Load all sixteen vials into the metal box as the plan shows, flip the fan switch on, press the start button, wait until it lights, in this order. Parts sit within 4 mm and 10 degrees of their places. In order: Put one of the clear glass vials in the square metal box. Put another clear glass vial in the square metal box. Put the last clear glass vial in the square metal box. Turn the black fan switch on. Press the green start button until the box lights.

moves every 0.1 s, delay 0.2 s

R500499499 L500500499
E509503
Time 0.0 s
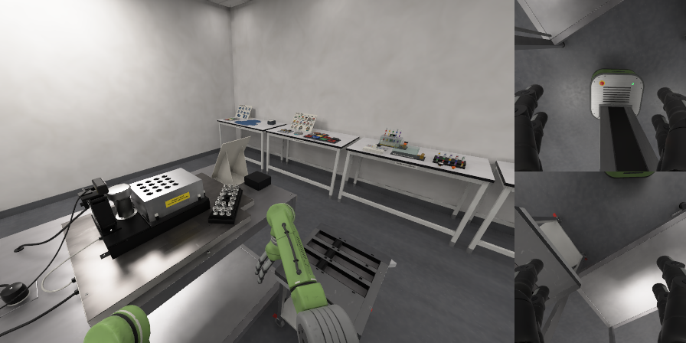C526 R520663375500600500404500471126t518426647i518574647m482574647r482426647e535616301 L443663293500600500596500528126t518574647i518426647m482426647r482574647e451625220 E484525

E532511
L500499499 E565523
E599535
E625545
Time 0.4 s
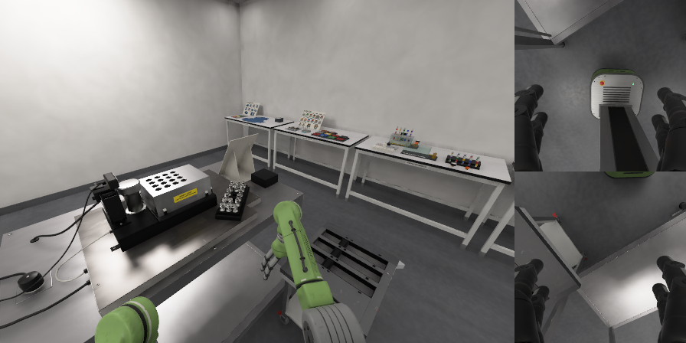C527 R530662374500600500403500478126t518426647i518574647m482574647r482426647e540616299 L448663297500600500598500522126t518574647i518426647m482426647r482574647e451625224 E487527

E640550
E640550
E627545
E600536
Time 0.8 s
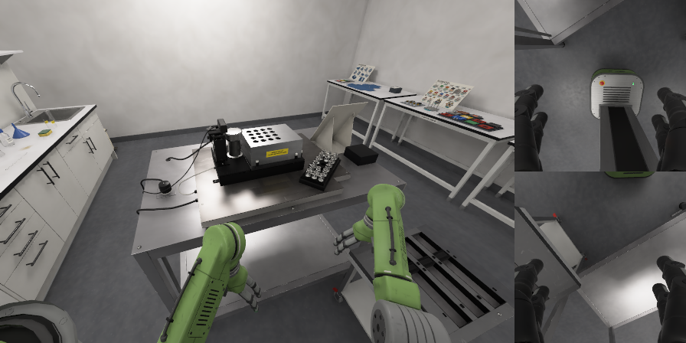C538 R599658342500600500404500528126t518426647i518574647m482574647r482426647e571611272 L490658315500600500596500471126t518574647i518426647m482426647r482574647e457620250 E517537

E564523
hold
hold
hold
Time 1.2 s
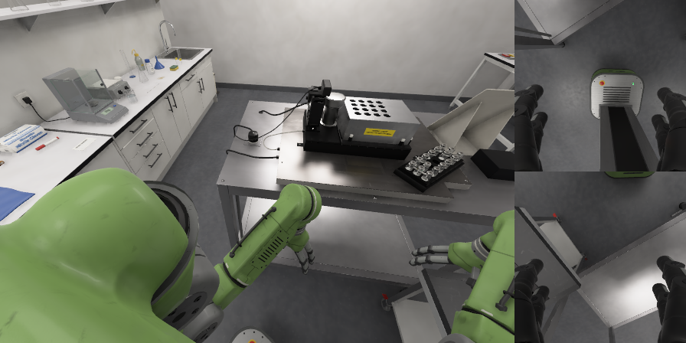C546 R637655294500600500423500564126t518426647i518574647m482574647r482426647e584608241 L526655314500600500576500435126t518574647i518426647m482426647r482574647e470617267 E540545

hold
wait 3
R499496499e500497500 L499496499e500497500
R499489499e500489500 L499489499e500489500
R499480499e500481501 L499480499e501481501
